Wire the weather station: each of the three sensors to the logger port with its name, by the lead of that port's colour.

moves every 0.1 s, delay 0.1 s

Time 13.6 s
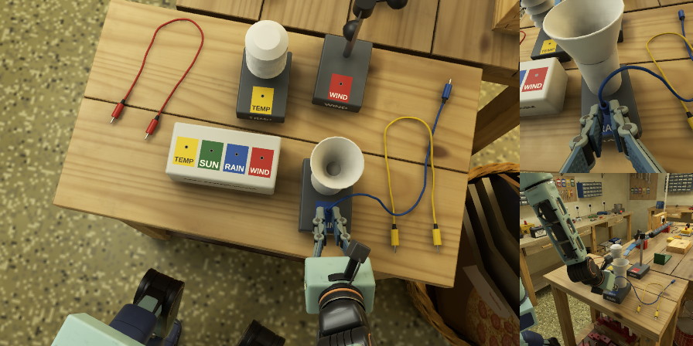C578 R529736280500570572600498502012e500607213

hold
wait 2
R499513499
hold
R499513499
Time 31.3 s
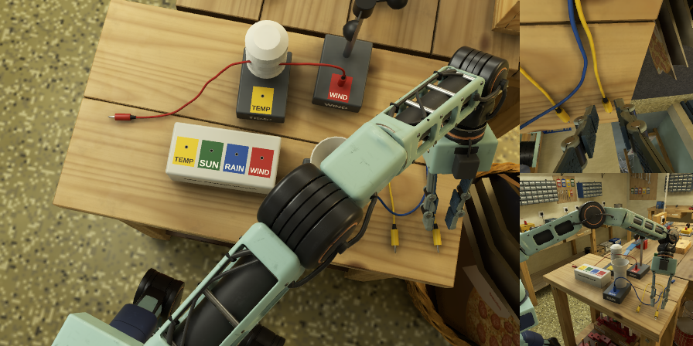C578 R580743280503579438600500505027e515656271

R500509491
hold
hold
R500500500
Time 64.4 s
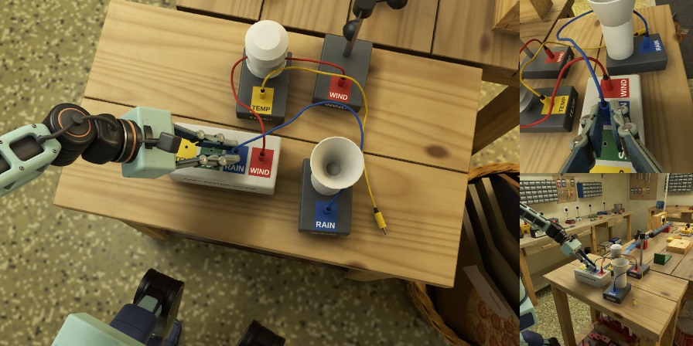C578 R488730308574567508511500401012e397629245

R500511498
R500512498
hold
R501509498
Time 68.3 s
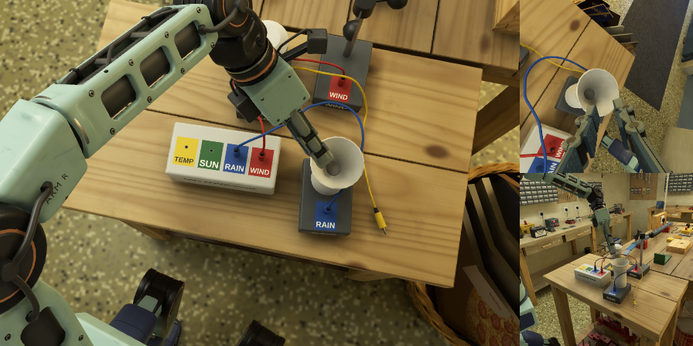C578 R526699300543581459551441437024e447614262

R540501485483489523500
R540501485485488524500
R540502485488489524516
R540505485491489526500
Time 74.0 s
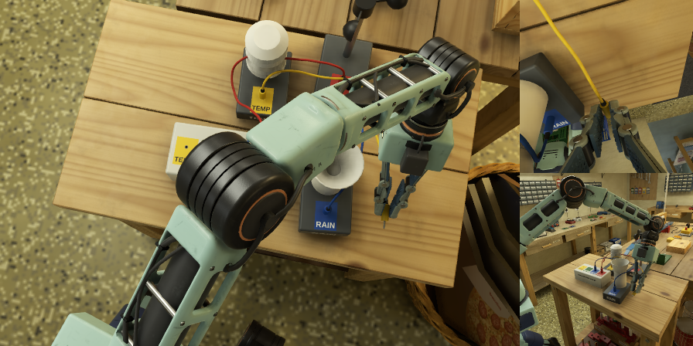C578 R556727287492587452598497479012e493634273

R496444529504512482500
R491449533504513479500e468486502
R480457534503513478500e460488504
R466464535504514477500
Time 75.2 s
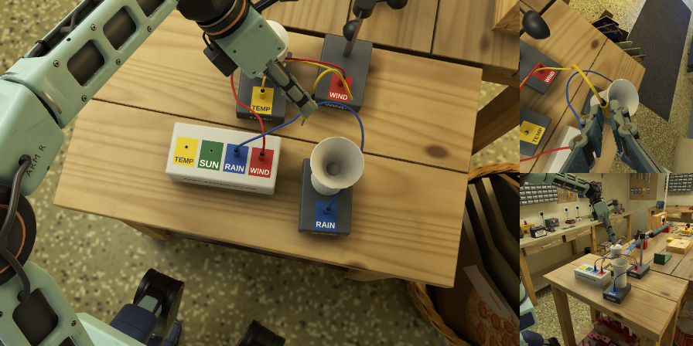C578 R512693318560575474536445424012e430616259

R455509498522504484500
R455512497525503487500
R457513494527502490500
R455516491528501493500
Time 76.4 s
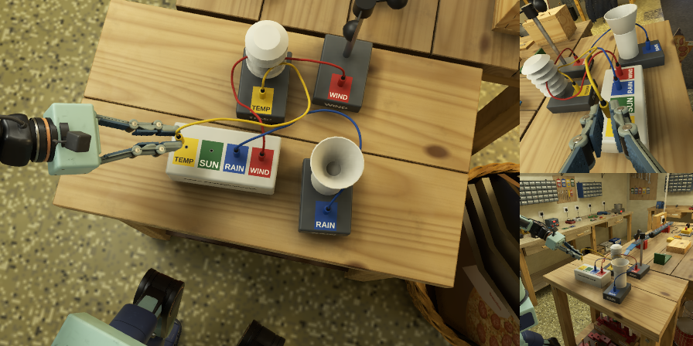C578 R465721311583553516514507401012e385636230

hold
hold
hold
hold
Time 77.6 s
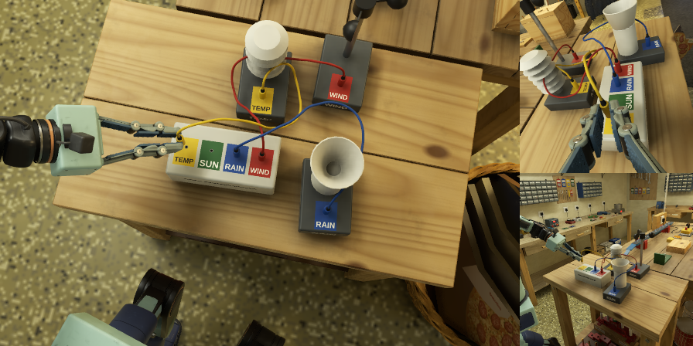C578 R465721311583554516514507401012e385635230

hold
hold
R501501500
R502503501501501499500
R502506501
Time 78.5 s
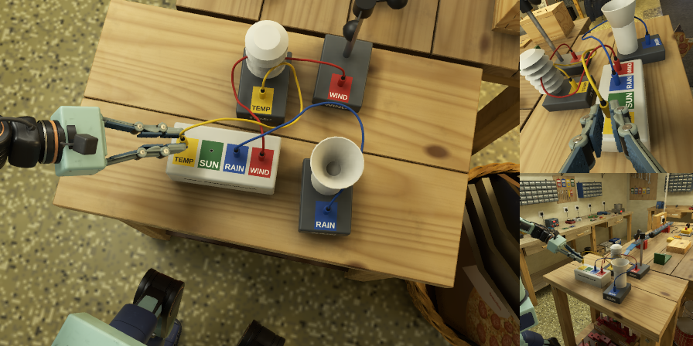C578 R466725312583553515513508401012e384639231

R500506500498500500500
R500506500496500499500
R499507499495500499500
R499507499495500499500
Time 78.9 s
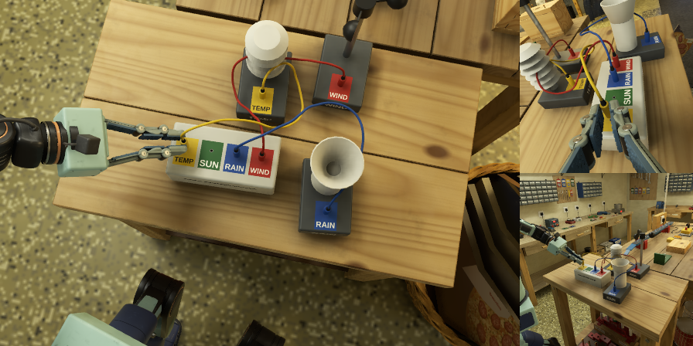C578 R466727311584552513513504401012e383640234

R499510499
R500511500498500502500
R499512500
R500512500
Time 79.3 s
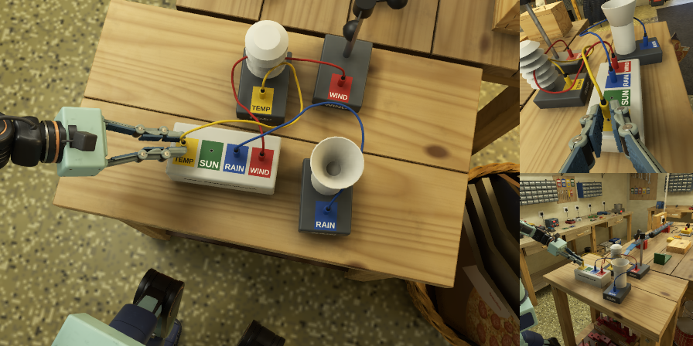C578 R466728311585551512513500401013e383642235

R499512500
R500512500
R500512500
R501510500
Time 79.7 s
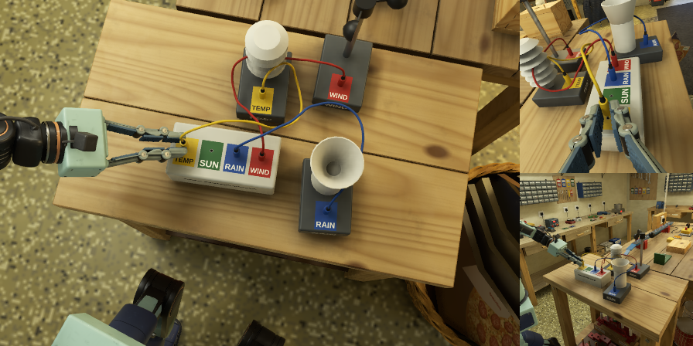C578 R465730311585552512514500401012e382643236

hold
R500504499
hold
hold
R500500501
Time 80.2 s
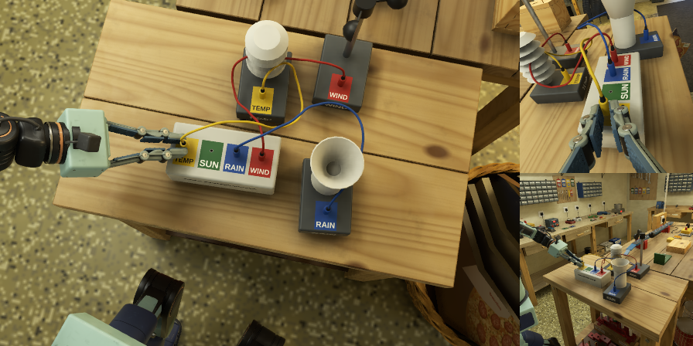C578 R465731311585552512514500401012e383643236

R500500502500500501510
R500500502500500501507
hold
hold
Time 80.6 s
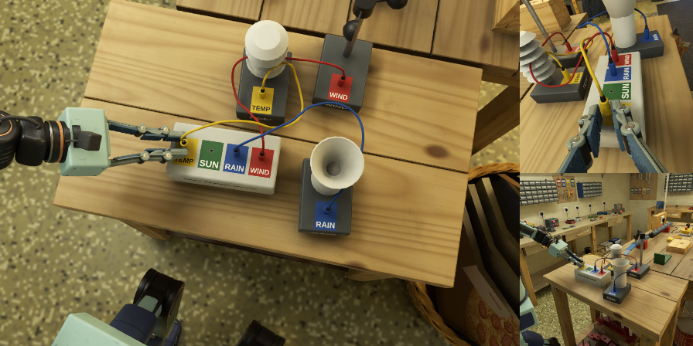C578 R466731312584553511513500401019e383642237

hold
hold
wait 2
R501494500
R502488500
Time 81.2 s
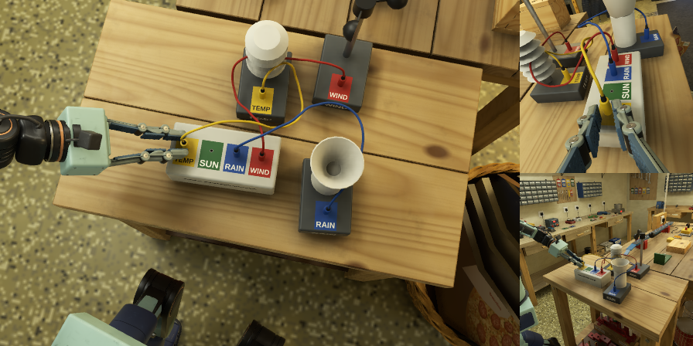C578 R466730312584553511513500401019e383642236

R503485501
R502486501
R502487501
R502489500
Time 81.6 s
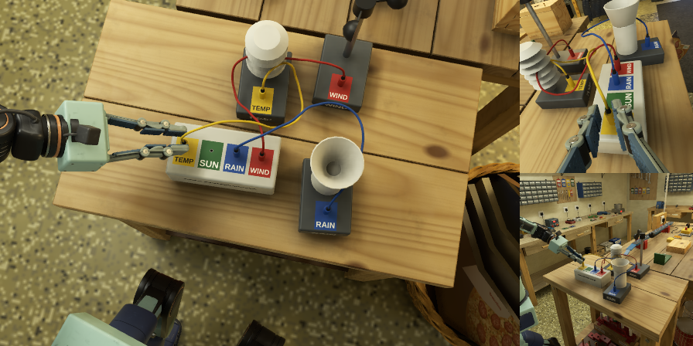C578 R467724312584553511513500401019e385638235

R502494500
hold
hold
R500500500500500500481
hold
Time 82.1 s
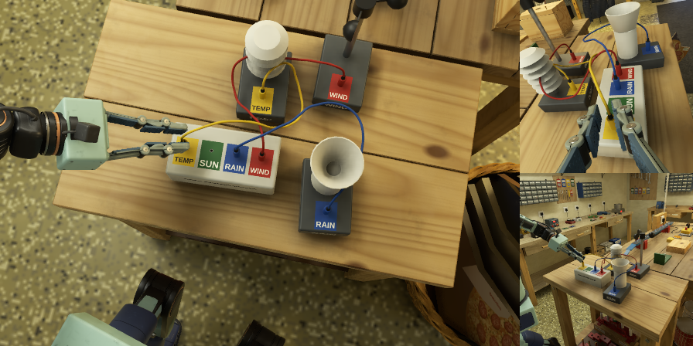C578 R467722312584553511513500401019e386637234

hold
hold
hold
hold
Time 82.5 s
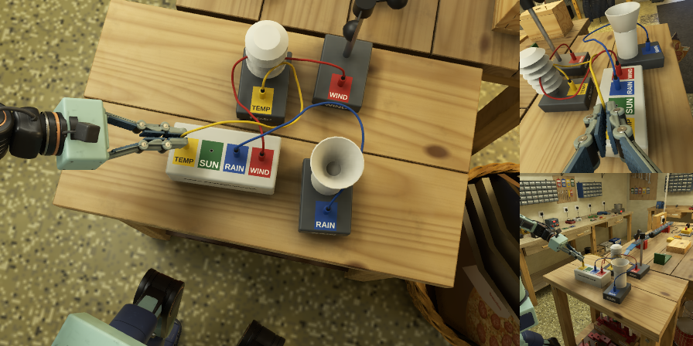C578 R467722312584553511513500401003e386637234

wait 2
R500502500
R500505500
R500508500
R500510500
R499511499
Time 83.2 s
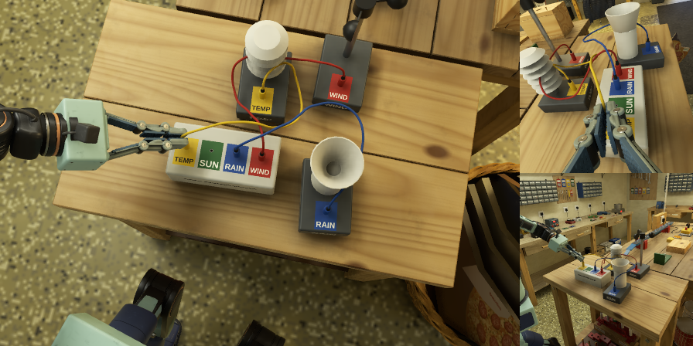C578 R467723312585552512513500401003e385638235

R499512499
R500511499
R500512499
R501513499
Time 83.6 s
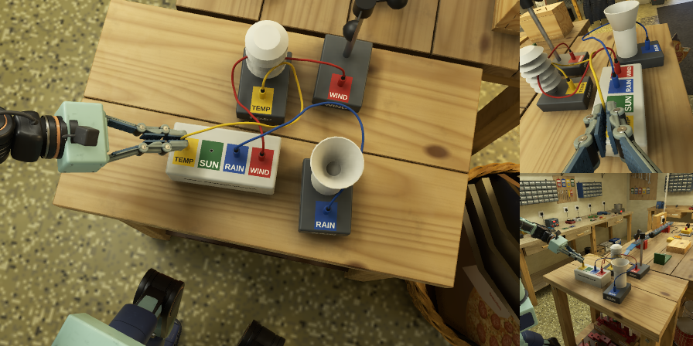C578 R467724312585551512513501401003e384640234

R501514499
R501515499
R501515499
R501516499
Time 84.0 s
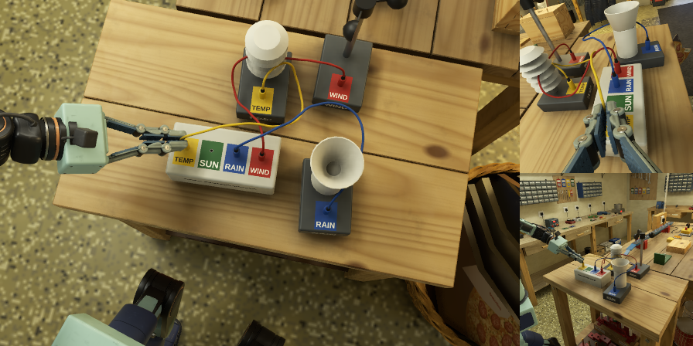C578 R467725312585550512514501401003e383641234

hold
R502516499
hold
R502516499
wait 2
R501511501
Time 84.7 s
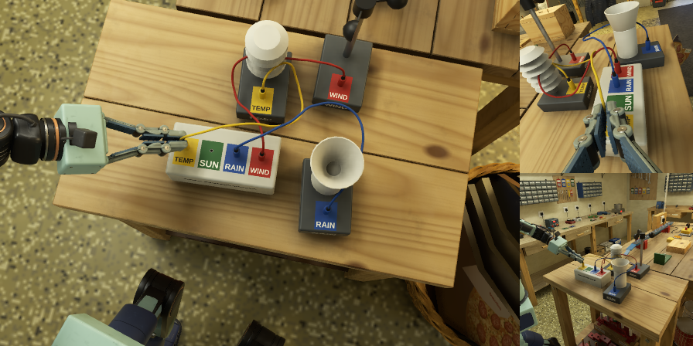C578 R467725312586550512514501401003e383641234

R500507503
R500504504
R500502504499500502518
R499502504
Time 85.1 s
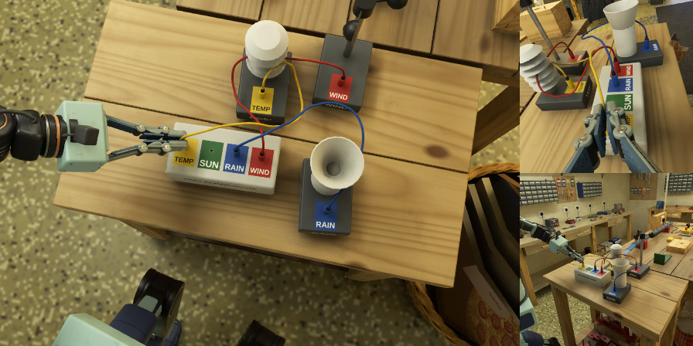C578 R466725312584552511513500401009e385639235

hold
hold
hold
hold
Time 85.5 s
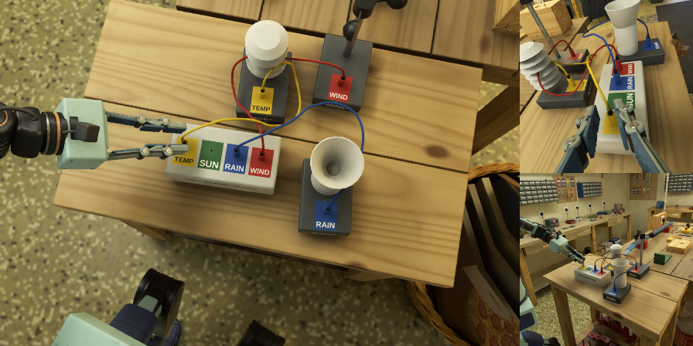C578 R466725313584553511513500401024e385639236

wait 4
R501501500
hold
R500501500
hold
hold
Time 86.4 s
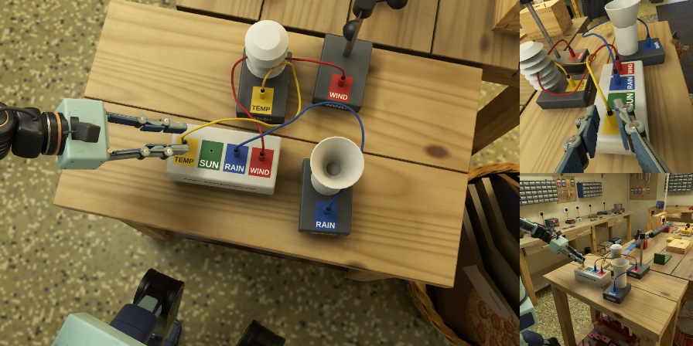C578 R466725313584553511513500401024e385639236

R491491499
R482481497500500501500
R473469496500500503500
R471464496499500505500
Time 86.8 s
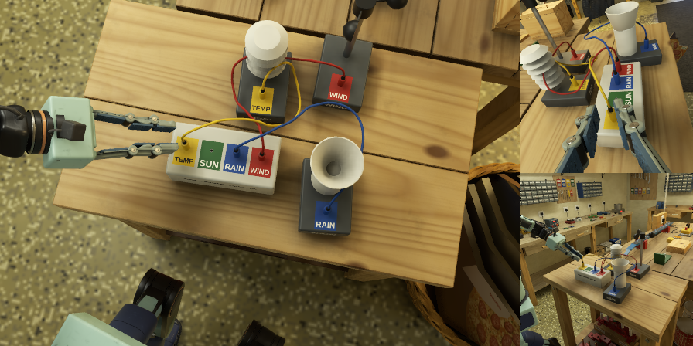C578 R460718312583555511513500401024e387634230

R480474497e522471492
Re524475506
Re524480513
Re525482514
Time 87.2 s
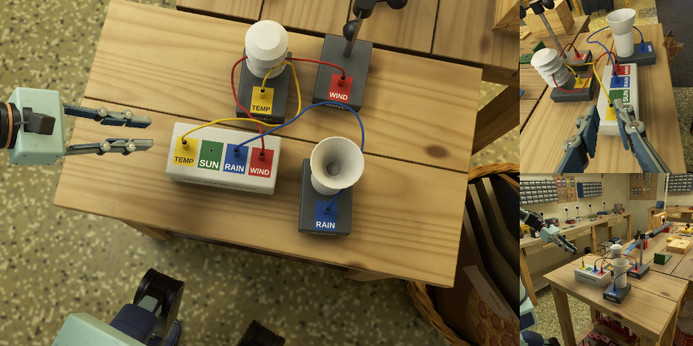C578 R455711311581557511513500401024e397622231

R500500500e525483513
Re525485513
Re525486514
Re524488513
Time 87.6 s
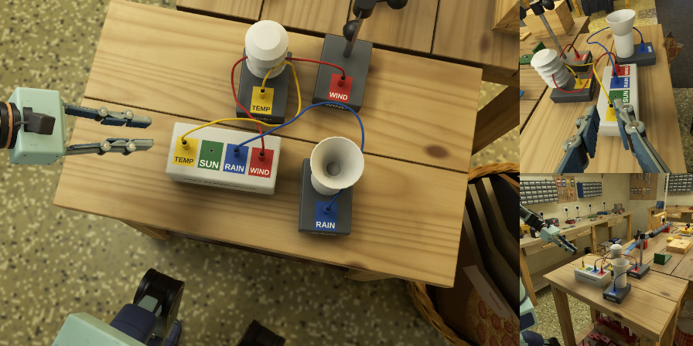C578 R454711312581557511514500401024e408616236

R500500499e523490513
Re522492513
Re522493513
Re521494513
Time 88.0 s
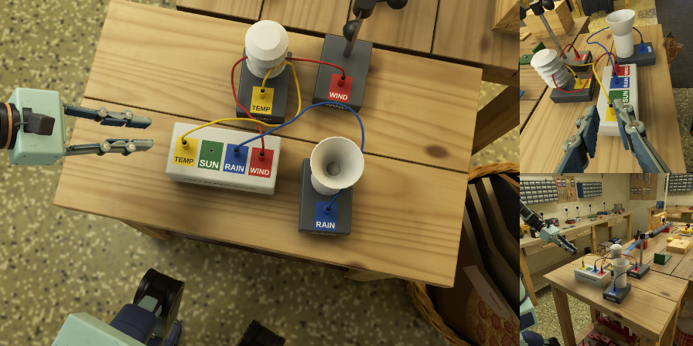C578 R454711311582557511514500401024e417612242

Re521495513
R495490499499501504540e524491504
R483469498498501510540e528483485
R475453496498500514540e529479474
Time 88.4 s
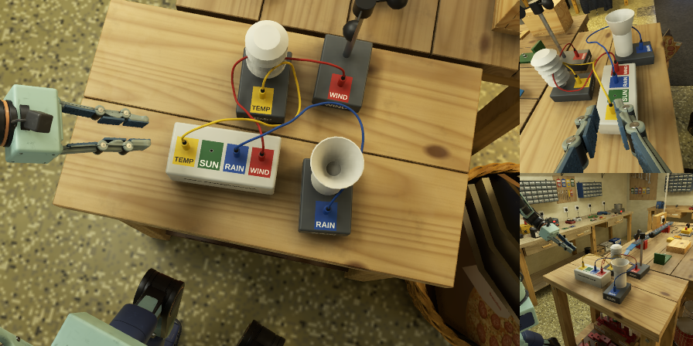C578 R451705311578562510513500401033e428608242

R474451496498499514540
R480460497498500511535
R486472499499501506500
R491483499
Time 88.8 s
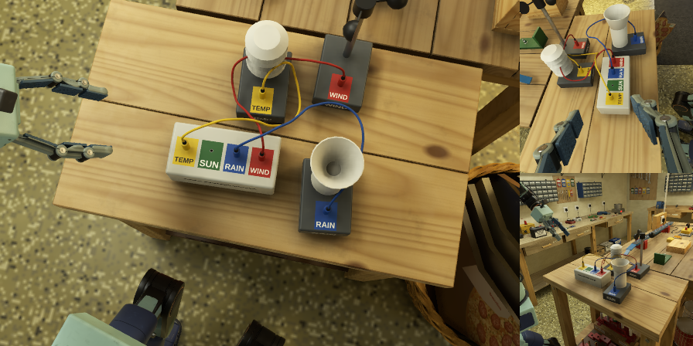C578 R442688310566574509513500401080e436602233

R495493500500500500500
R499499500
hold
hold
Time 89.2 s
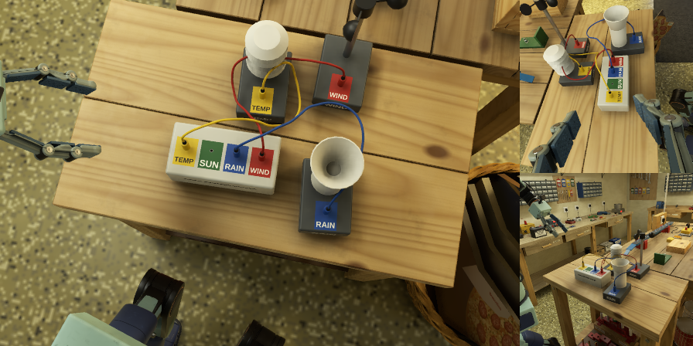C578 R441686310566574509513501401080e437602233

hold
hold
hold
hold
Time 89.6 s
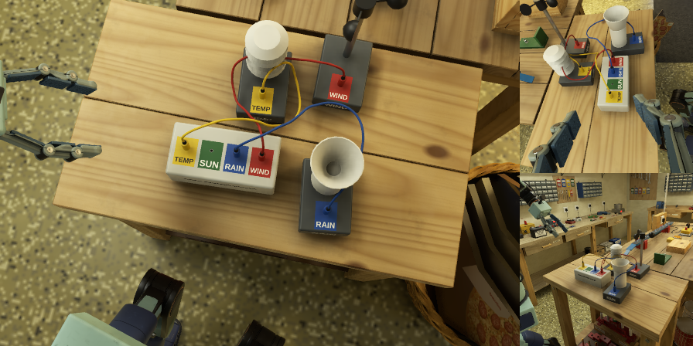C578 R441686310566574509513500401080e436602233

hold
hold
hold
hold
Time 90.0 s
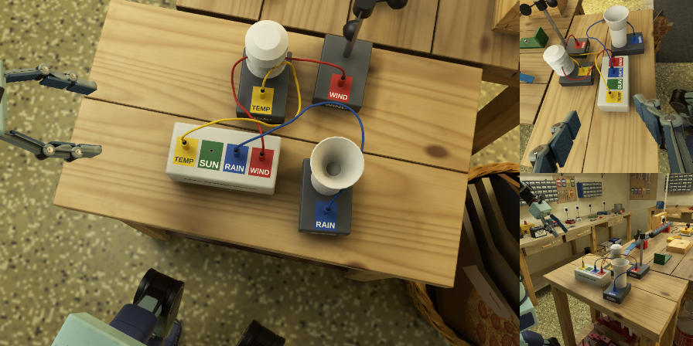C578 R441686310566574509513500401080e436602233

done
